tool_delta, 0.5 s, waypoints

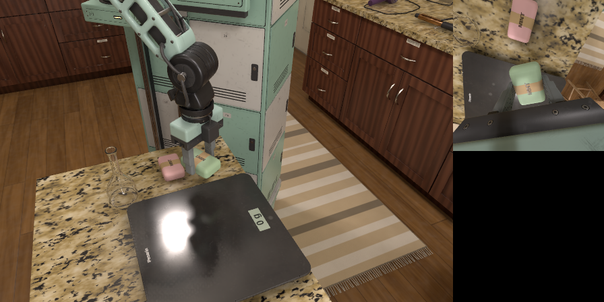R -63 486 588, 0 100 1, 62 0 78, 53. Camera 587, -1 61 79, 100 1 0

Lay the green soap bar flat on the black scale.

R415415520501499500490
